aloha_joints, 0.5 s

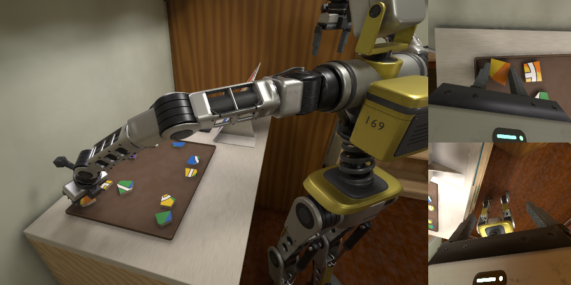R joints 110 34 -66 110 -59 115 -93, 321 -117 1258, 0 0 -100, 0 -100 0, 110. L joints 82 90 -134 47 -27 27 -35, 267 802 892, 41 33 -85, 63 -78 0, 40. Torso joints 484. Base. Camera -375 604 1441, 78 -30 -54, -36 -93 0
[1.440, 1.577, -2.337, 0.812, -0.478, 0.465, -0.616, 0.36, 1.921, 0.588, -1.150, 1.916, -1.038, 2.012, -1.624, 1.00, 0.484, 0.000, 0.000, 0.000]

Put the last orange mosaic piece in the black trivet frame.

[1.295, 1.677, -1.973, 0.906, -0.852, 0.539, -0.393, 0.27, 1.919, 0.587, -1.146, 1.914, -1.039, 2.015, -1.623, 1.00, 0.484, 0.000, 0.000, 0.000]
